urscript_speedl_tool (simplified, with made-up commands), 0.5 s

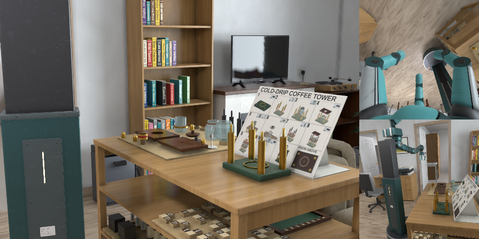R -678 84 2203, 0 100 -1, 73 -1 -68, 70, tips 0 -43 153, 38 22 153, -37 22 152. Base. Camera 1273, 0 18 98, 100 1 0

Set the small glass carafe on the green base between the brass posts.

speedl(in_tool([0.001, 0.001, 0.000, 0.00, 0.00, 0.00]), a=5)
rq_move(134)
set_thumb([0.000, 0.000, 0.000])
set_index([0.000, 0.000, 0.000])
set_middle([0.000, 0.000, 0.000])
set_base([0.009, 0.000, -0.099])
